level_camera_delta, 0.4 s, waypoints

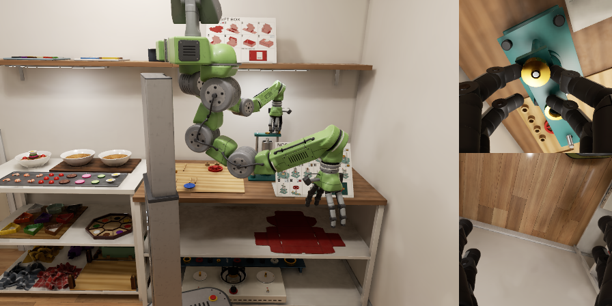R 325 508 959, 0 100 0, -32 0 95, 126, tips 18 -74 147, 18 74 147, -18 74 147, -18 -74 147. L 283 449 1879, -1 100 1, -41 0 -91, 25, tips 18 20 147, 18 -21 147, -18 -21 147, -18 20 146. Base. Camera 1522, 0 30 95, 100 -1 0

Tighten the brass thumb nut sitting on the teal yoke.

R500500500 L508500508500572500480t500462476i500552462m500550466r500450466 B500500500
